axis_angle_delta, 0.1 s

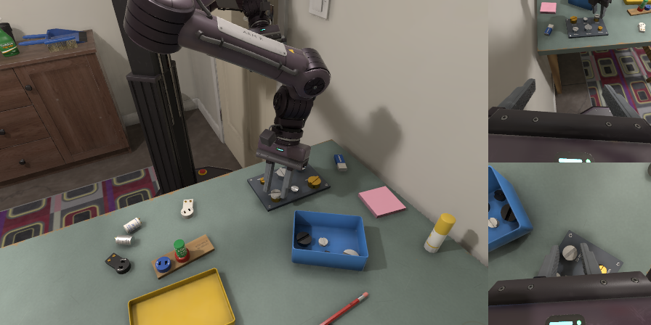R 429 -410 43, -9 -35 -93, -97 26 0, 34. L 327 13 175, 38 -65 -66, -88 -47 -4, 110. Camera 512 -910 548, -23 73 -64, 96 26 -5

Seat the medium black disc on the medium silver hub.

right position: 0.9 -0.8 1.9; rotation: 0.03 0.03 1.00 1.5
left position: 0.0 0.0 0.0
